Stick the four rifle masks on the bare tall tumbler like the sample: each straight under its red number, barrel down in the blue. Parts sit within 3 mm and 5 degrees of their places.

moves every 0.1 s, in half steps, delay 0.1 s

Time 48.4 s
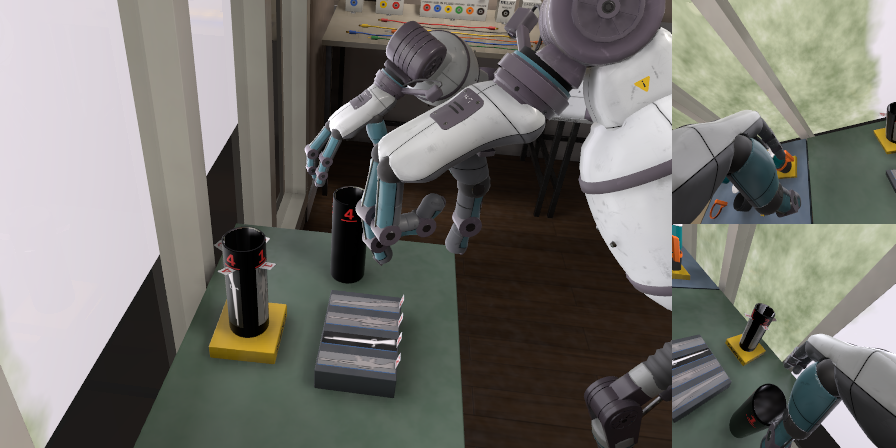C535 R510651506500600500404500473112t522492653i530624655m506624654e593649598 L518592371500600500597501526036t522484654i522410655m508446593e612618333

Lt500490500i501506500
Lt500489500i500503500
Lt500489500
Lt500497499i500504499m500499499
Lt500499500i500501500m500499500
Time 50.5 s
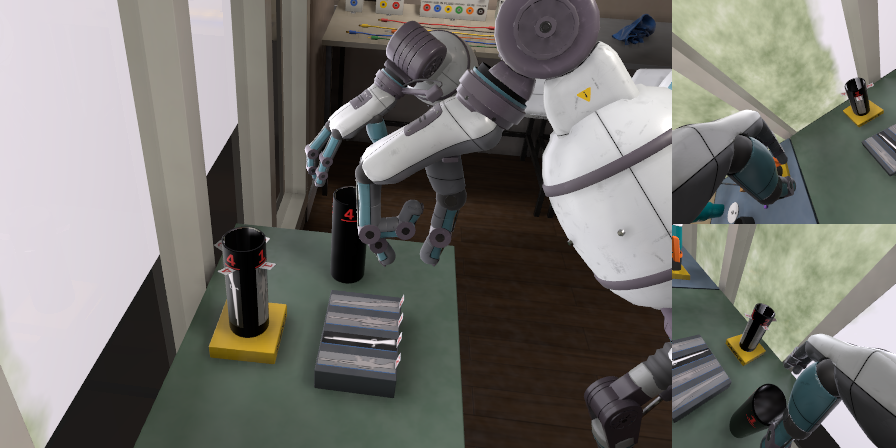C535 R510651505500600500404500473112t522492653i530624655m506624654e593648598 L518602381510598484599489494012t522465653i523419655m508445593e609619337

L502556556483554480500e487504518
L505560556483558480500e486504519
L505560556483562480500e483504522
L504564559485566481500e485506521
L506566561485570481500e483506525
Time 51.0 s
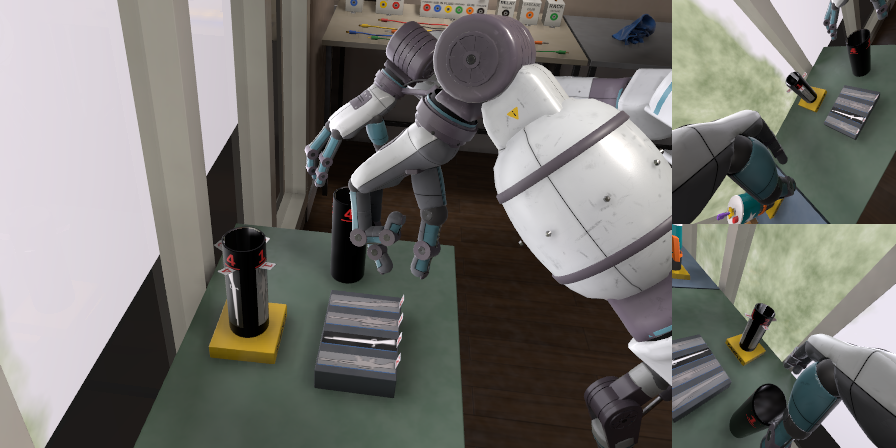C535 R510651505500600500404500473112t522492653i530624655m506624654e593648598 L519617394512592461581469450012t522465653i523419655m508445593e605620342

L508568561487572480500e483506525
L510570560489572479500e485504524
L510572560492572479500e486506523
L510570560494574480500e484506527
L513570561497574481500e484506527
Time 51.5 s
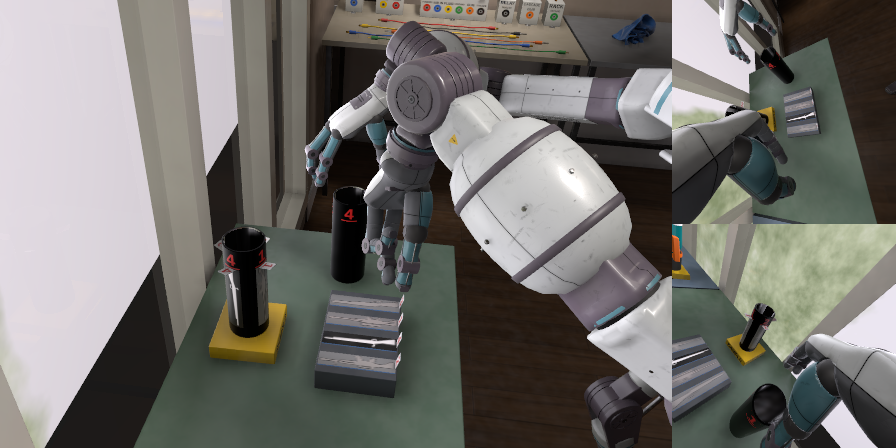C535 R510651505500600500404500473112t522492653i530624655m506624654e593648598 L520634410497585447529450418012t522465653i523419655m508445593e600621348

L514570560500572481500e486506526
L516570559503570482500e486506526
L518570555505568482500e488506522
L520568554505566482500e487506525
L520564554508564483500e487504525
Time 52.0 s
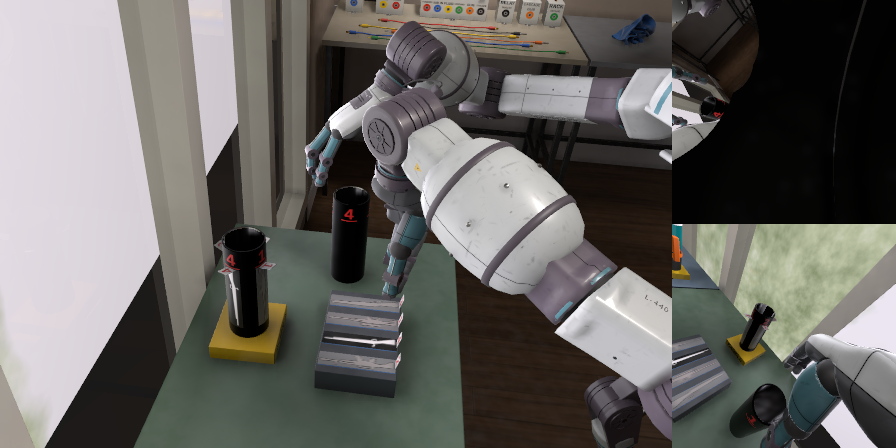C535 R510651506500600500404500473112t522492653i530624655m506624654e593648598 L523653426478587456465450421012t522465653i523419655m508445593e596622355

L522562553511560484500e487504525
L522560550512556485500e487506525
L522554545512552485500e491504523
L523552540513548487500e491506520
L524546537513544487500e494504516
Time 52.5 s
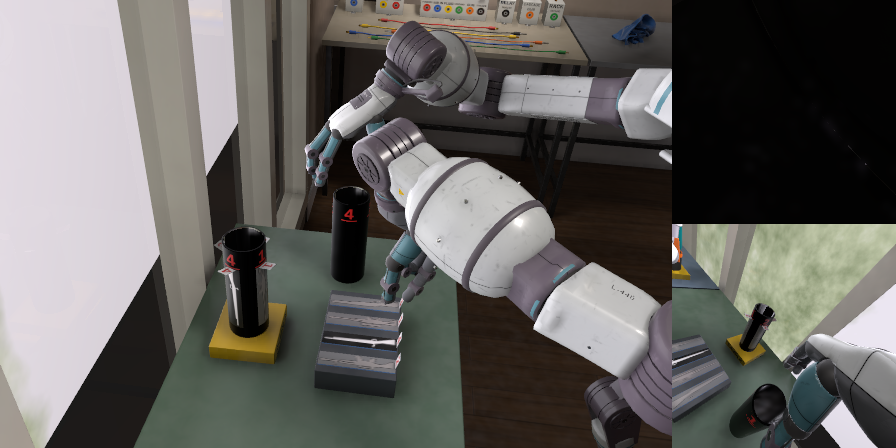C535 R510651505500600500404500473112t522492653i530624655m506624654e593648598 L529670440472593478422464448012t522465653i523419655m508445593e593624361

L523542535513538487500e494504516
L519536530512534490500e492502517
L517532527511530491500e496502512
L517528522512524492500e495504510
L515522519510520494500e499502506
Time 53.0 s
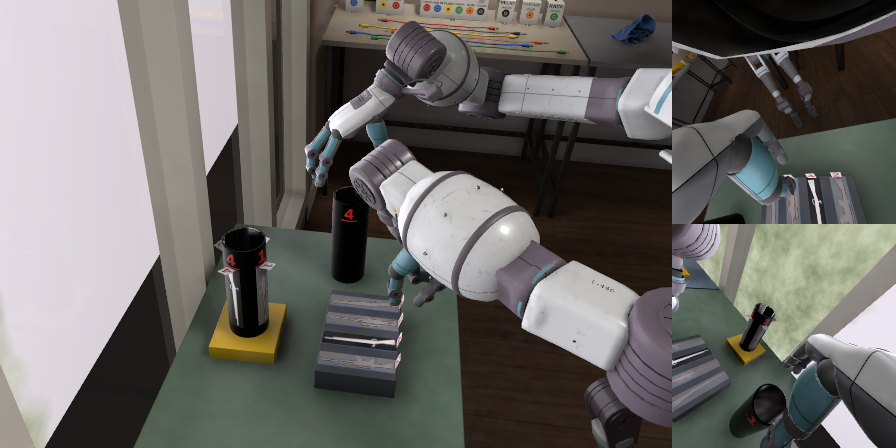C535 R510651505500600500404500473112t522492653i530624655m506624654e593648598 L534680450477597497406477475012t522465653i523419655m508445593e591624365

L511516514507514496500e497502507
L508510509505510497500e497500507
L505508504502506496500
hold
L501502502
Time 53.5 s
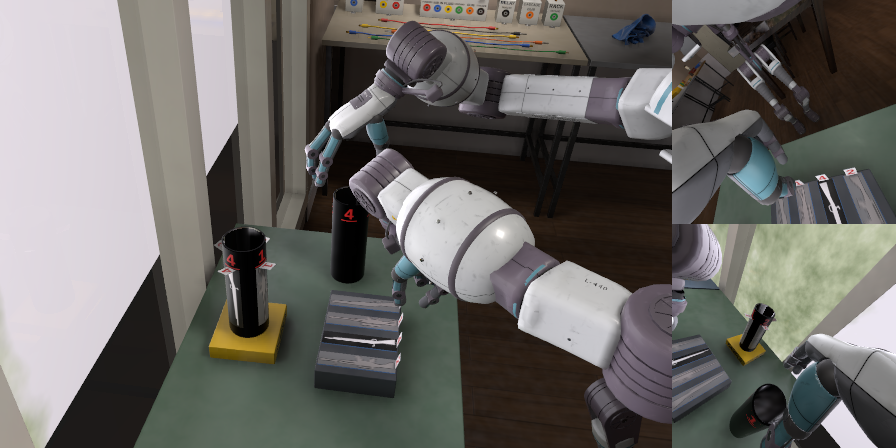C535 R510651505500600500404500473112t522492653i530624655m506624654e593648598 L537684454481598506403482486012t522465653i523419655m508445593e591625367

hold
hold
R502508499 L497506502t500498500i500502500
R502518499 L493514504501502502500t500495500i500505500
R503534498 L490528506t500494500
R503544498 L488538508t500495500i501505500
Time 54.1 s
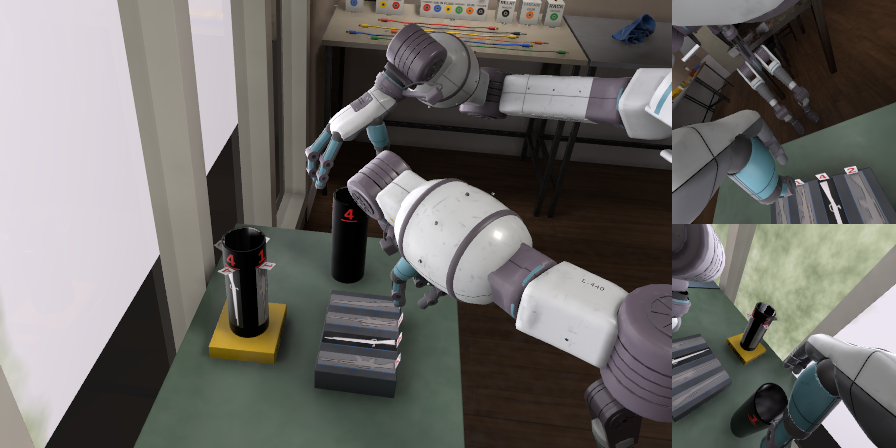C535 R510653505500600500404500473112t522492653i530624655m506624654e594649598 L537686454481598506403482487010t522463654i523421655m508445593e591626368

R503552498 L488542508t500495500i501505500
R502548499 L489536505t500495500i501505500e496512512
R502536499 L494524502t499495500i500505500
R502522499 L498514501t499495500i500505500
Lt499495500i500505500
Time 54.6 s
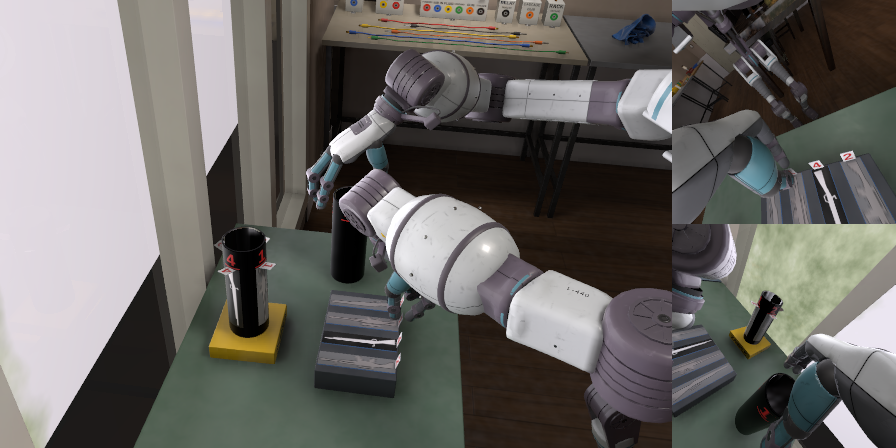C535 R511664505500600500404500473112t522492653i530624655m506624654e597653600 L534695456481598506403482487000t522455654i524429655m508445593e590630371

Lt500495500i501505500
Lt501496499i501504499m500501499
Lt501491497i501508497m500501497
Lt502487495i502512495m500501496
Lm500500496
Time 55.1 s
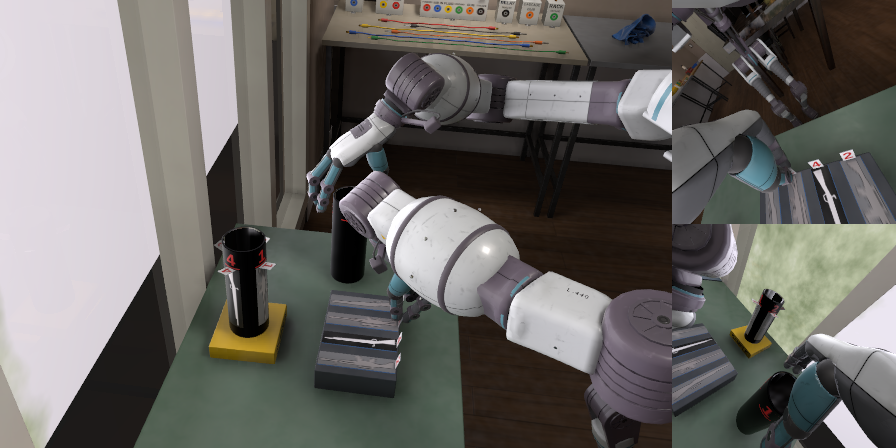C535 R511665505500600500404500473112t522492653i530624655m506624654e598653600 L534696456481598507403482487000t521451654i525434655m508446592e590630371

R500500500 Lt502487496i502512496m500500496
Lm501500496
Lm501500496
Lm500500496
hold
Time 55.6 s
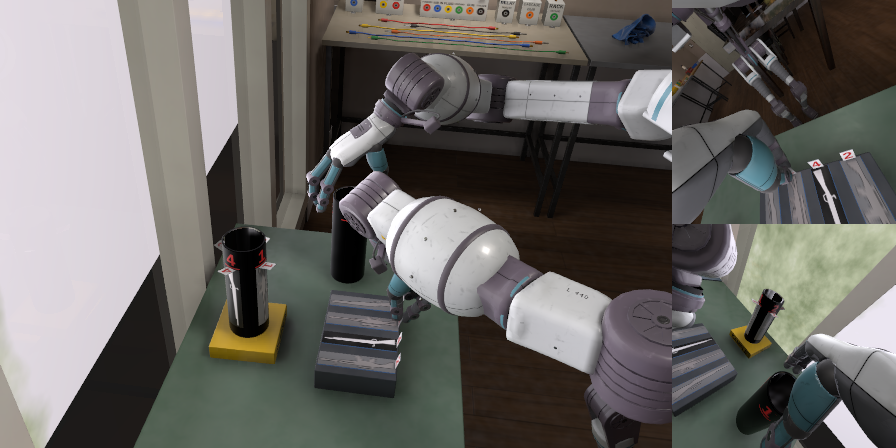C535 R511665505500600500404500473112t522492653i530624655m506624654e598653600 L534696456481598507403482487000t521451653i525435655m509446585e590630371

Lt502487495m500500496
hold
hold
L498498501m500499498
hold
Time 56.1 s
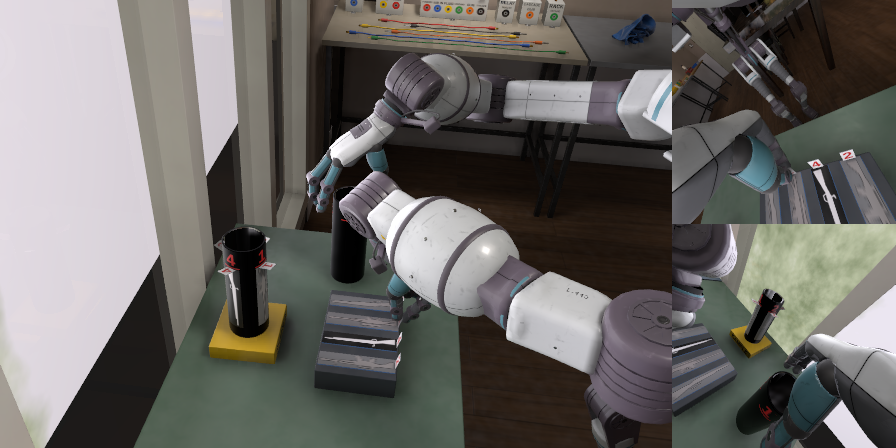C535 R511665505500600500404500473112t522492653i530624655m506624654e598653600 L534696456481598507403482487000t521451653i525435655m509446580e590630371

L497496499t501489497i501509497m500498498
L496494500t501493498i501505498
L496492500
L497492502
L498492501
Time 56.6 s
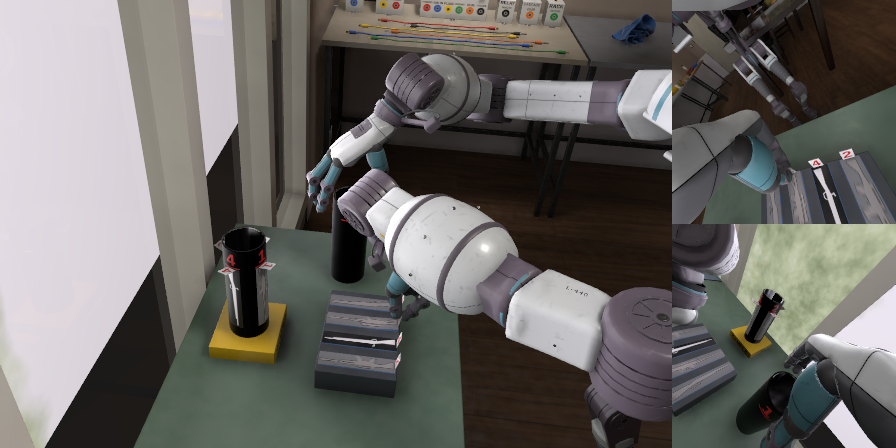C535 R511665505500600500404500473112t522492653i530624655m506624654e598653600 L533694456481598507403482487000t521450653i525434655m509444578e589630372

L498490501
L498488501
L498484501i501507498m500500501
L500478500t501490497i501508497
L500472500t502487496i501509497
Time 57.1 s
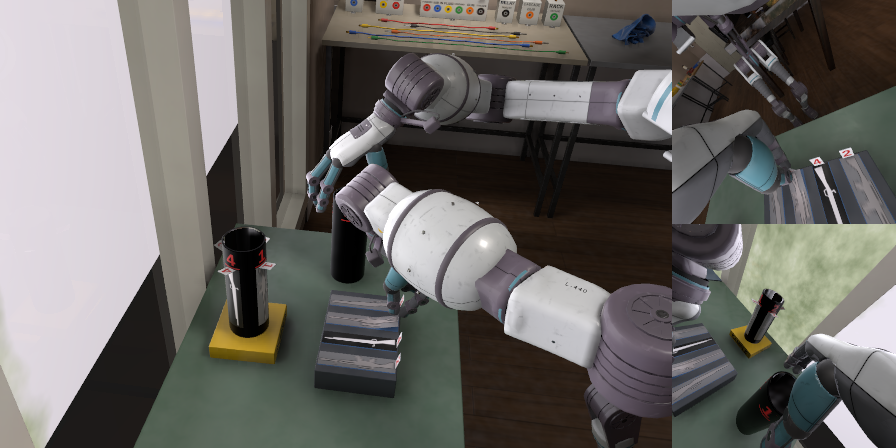C535 R511665505500600500404500473112t522492653i530624655m506624654e598653600 L532692456481598507403482487000t521452653i525435655m509444578e589629372

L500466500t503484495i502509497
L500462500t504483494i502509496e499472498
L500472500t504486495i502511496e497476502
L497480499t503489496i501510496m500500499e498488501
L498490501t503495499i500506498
